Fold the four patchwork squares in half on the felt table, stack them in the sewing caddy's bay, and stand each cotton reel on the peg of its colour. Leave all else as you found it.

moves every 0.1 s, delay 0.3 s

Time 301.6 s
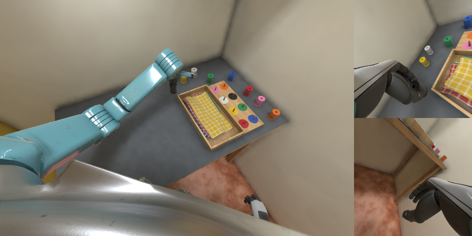C558 R575677247503600509527490596034t515522625i521571625m504571626e620581217 L497620367500600500508500400027t515476624i521434626m503434626e443592299

L496499483
L498500489
Lt500489497m501504498
L499500499
hold
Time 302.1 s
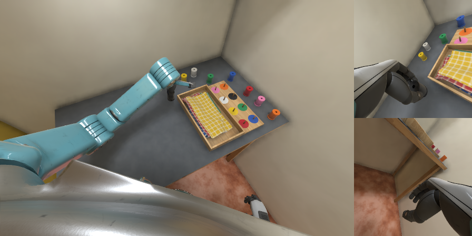C558 R575677247503600509527490596034t515522625i521571625m504571626e620581217 L494619356500600500508500400027t515476625i521434626m503434626e438596293

hold
hold
B503498497
B510490490
B520480480
B529470471
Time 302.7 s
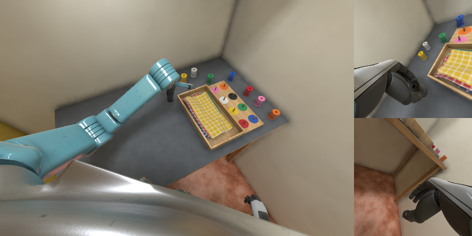C558 R575677247503600509527490596034t515522625i521571625m504571626e620581217 L494619355500600500508500400027t515475624i521434626m504433625e438597293

B537463464
L501500500 B541459459
B541458458
B539460460
B535465465
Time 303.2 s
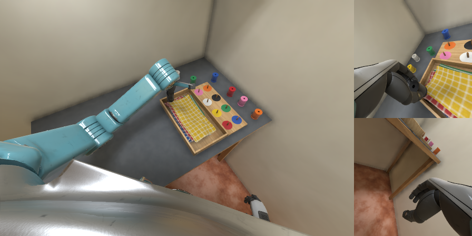C558 R576677247503600509527490596034t515522625i521571625m504571626e621582217 L494619355500600500508500400027t515475624i521434626m504433625e438597293

B528472472
B518482482
B507492492
hold
hold
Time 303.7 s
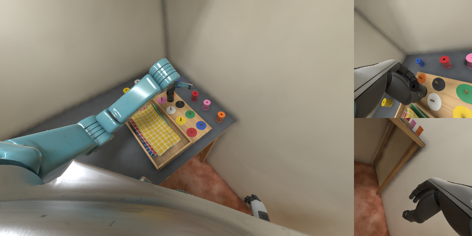C558 R575677246503600509527490596034t515522625i521571625m504571626e620581217 L494619355500600500508500400027t515475624i521434626m504433625e437596292

hold
hold
hold
hold
L502502501
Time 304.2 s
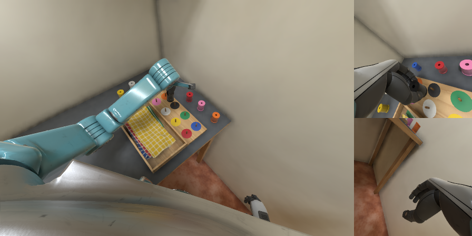C558 R576677247503600509527490596034t515522625i521571625m504571626e620581217 L494619355500600500508500400027t515475624i521434626m504433625e438597293

L504504502
L506505502t502490498i499507498m500504499
L507506502
L507507503
L507507503
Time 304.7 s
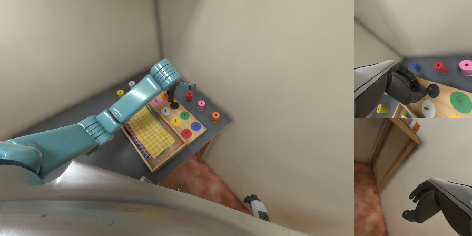C558 R575677247503600509527490596034t515522625i521571625m504571626e620581217 L495620355500600500508500400027t515475624i521434626m504433625e439597293

L507506502
L505505502
L503503501
hold
hold
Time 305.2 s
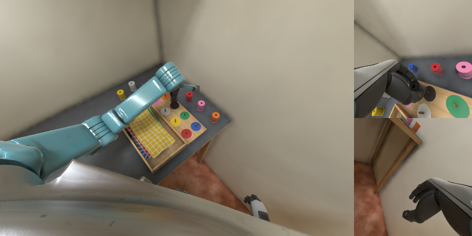C558 R575677247503600509527490596034t515522625i521571625m504571626e620581217 L498623356500600500508500400027t516476624i521434626m504434625e442597293

hold
hold
Lt500490498
L499500500
hold
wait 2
